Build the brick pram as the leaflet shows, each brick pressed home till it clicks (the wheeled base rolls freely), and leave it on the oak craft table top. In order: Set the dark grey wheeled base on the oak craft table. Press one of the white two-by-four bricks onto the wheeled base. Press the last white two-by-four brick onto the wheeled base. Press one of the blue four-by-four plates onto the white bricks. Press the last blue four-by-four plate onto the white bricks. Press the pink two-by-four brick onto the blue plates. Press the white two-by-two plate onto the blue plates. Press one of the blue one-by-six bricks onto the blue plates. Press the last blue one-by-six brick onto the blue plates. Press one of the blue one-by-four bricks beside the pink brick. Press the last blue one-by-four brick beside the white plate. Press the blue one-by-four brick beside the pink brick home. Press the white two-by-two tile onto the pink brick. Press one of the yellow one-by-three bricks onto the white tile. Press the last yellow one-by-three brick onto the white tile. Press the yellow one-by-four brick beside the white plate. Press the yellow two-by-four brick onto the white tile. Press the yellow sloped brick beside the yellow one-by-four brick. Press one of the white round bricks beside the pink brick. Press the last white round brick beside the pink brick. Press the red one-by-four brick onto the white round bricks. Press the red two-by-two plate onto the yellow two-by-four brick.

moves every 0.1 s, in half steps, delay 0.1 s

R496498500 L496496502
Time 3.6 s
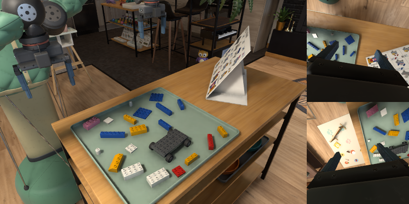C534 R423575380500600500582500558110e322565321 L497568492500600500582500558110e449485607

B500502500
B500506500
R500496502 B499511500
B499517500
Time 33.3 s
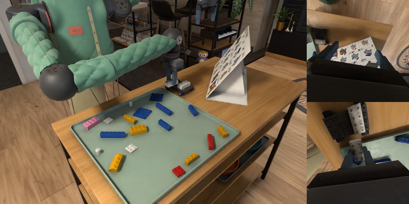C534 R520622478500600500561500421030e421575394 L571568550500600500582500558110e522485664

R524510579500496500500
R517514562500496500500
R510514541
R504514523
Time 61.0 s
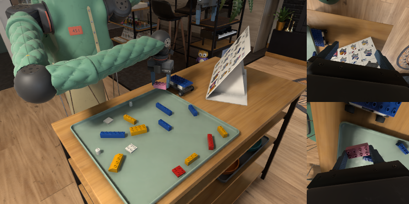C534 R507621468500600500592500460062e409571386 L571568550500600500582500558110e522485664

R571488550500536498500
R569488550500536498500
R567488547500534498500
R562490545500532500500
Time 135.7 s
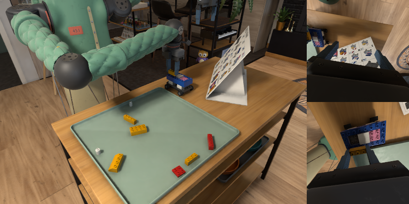C534 R521616490500600500564500423046e432569401 L571568550500600500582500558110e522485664

R500506502
R498502502
R498500500
R498500500
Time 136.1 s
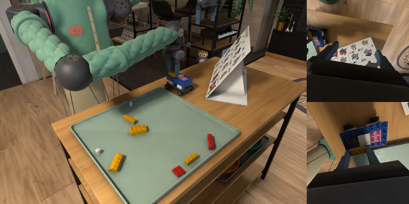C534 R522618490500600500564500423046e432570401 L571568550500600500582500558110e522485664

R496500500
R496500500
R498502502
R498508502
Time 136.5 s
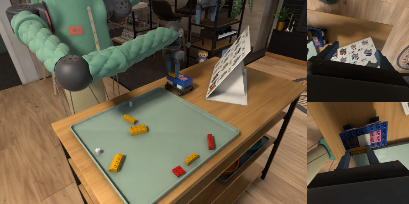C534 R522618490500600500564500423046e432570401 L571568550500600500582500558110e522485664

R498512500
R498514500
R498514500
hold
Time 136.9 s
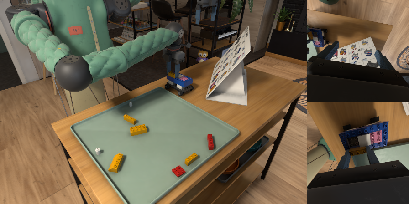C534 R522619490500600500564500423046e432571402 L571568550500600500582500558110e522485664

R498516500
hold
hold
hold
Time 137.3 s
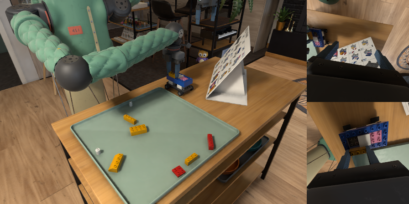C534 R522619490500600500564500423047e432571402 L571568550500600500582500558110e523485664

hold
R496506502
R496498502500498500514
R496496502500498500509
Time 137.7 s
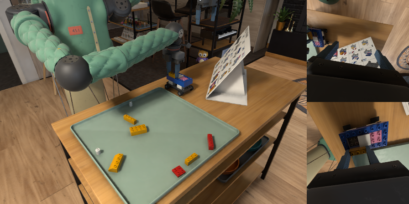C534 R522619490500600500564500423046e432571402 L571568550500600500582500558110e523485664

R496496502500500500500
hold
R496492500
R498472500500498500500
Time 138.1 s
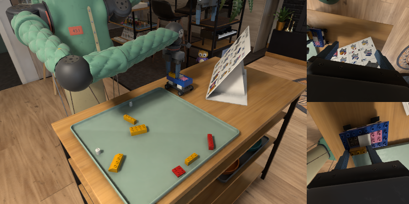C534 R522619490500600500564500423055e432571402 L571568550500600500582500558110e522485664

R499454494500496500500
R500460460500482500500
R500480422500470500500
R501498398500462500500
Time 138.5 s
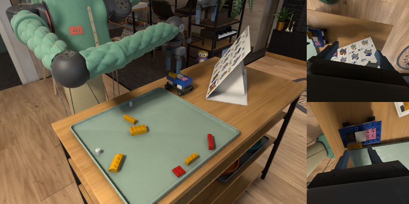C534 R522612484500600500571500429055e431566400 L571568550500600500582500558110e522485664

R502508392500462500503
R504512392500462500500
R504512392500462500505
R503510396500462500500
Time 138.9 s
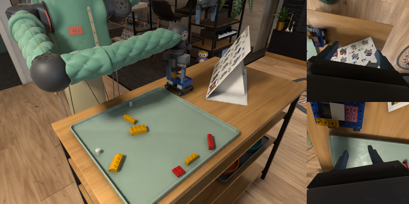C534 R523614461500600500588500452061e420565391 L571568550500600500582500558110e522485664

R502510390498460498500
R502510390498460498500
R504510392500462500503
R504510390500462500500
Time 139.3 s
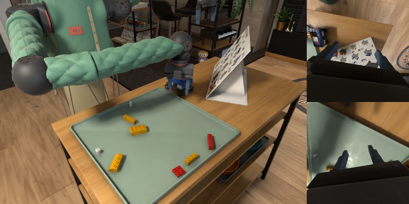C534 R524617438500600500598500479064e410564386 L571568550500600500582500558110e522485664

R504512392500462500500
R502512392498462500500
R504510392498462498500
R502510392500462498500
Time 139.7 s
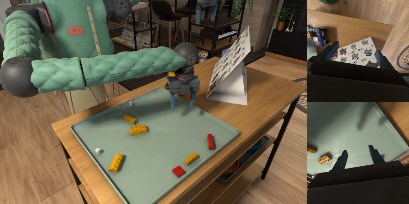C534 R526620415500600500600500507063e404563382 L571568550500600500582500558110e522485664

R502510392500462500500
R504510392498462500500
R504510392498462500500
R501512396498462500500
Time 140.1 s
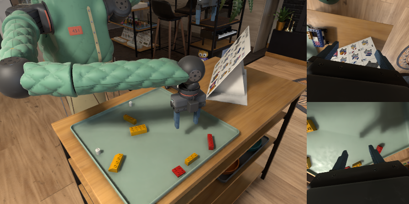C534 R527623391500600500594500535063e400563381 L571568550500600500582500558110e522485665

R501512398500464498500
R501512412500468498500
R501512432498474500500
R501512456498482500500
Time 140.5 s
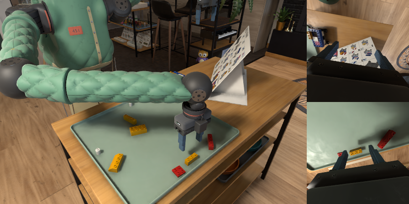C534 R528627371500600501582500557063e401563381 L571568550500600500582500558110e522485665

R499510476498490500500
R497506490498494500500
hold
hold
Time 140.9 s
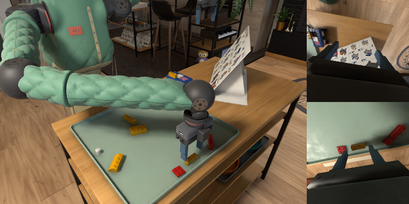C534 R528629366500600500577500563063e402564382 L571568550500600500582500558110e522485665

R498516502
R500534500
R498536500
R498528500
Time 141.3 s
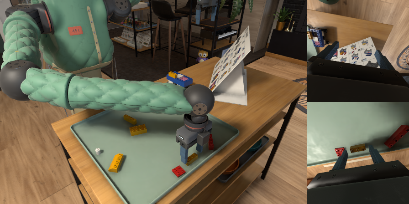C534 R528634366500600500578501563063e402566382 L571568550500600500582500558110e522485665

R496514502500500498500
hold
hold
R498496500500500500460
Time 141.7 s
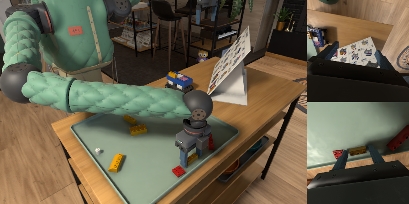C534 R528637366500600500577500563063e402568382 L571568550500600500582500558110e522485665

R498498500500500500460
R498498500500500500460
R498498502500500500490
R498494502500500500490
R497476508500504500490
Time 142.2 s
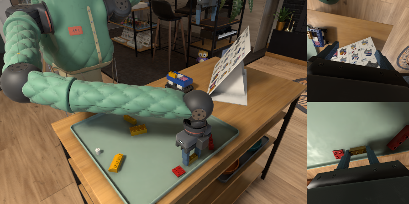C534 R528637366500600500578500563047e402568382 L571568550500600500582500558110e522485665

R498456518500510500500
R499452550500520500500
R499458586500530500500
R499468604500534500500
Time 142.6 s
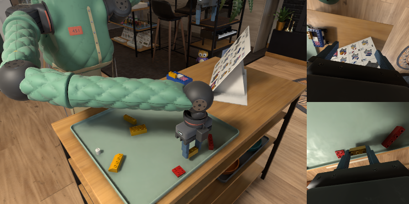C534 R528630371500600500582500557046e402565381 L571568550500600500582500558110e522485665

R501474607502534500500
R503480607502536500500
R502478609500536500500
R501478607500536500500
